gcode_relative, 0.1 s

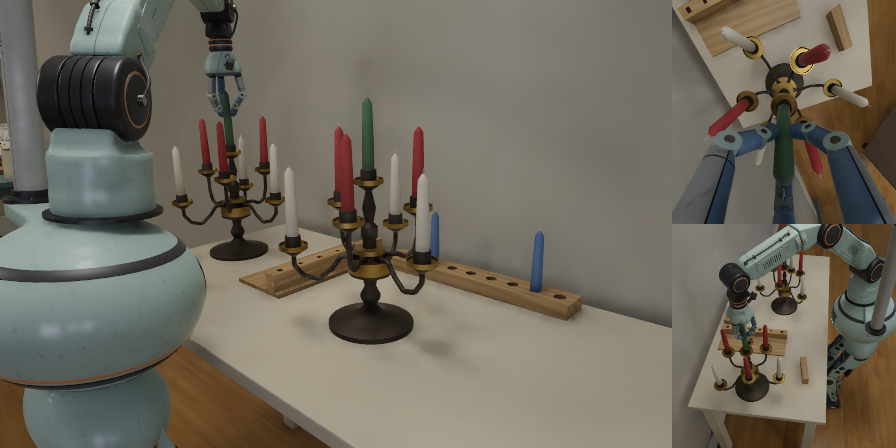R 452 422 1110, 1 0 -100, -66 75 -1, 14, tips 0 -15 147, 13 7 147, -13 7 147. Base. Camera -274 -793 1172, 65 72 -26, 74 -68 -3

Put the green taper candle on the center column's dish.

G91 G1 X0.0 Y0.0 Z-1.7 A0.0 B0.0 C0.0 S0.0
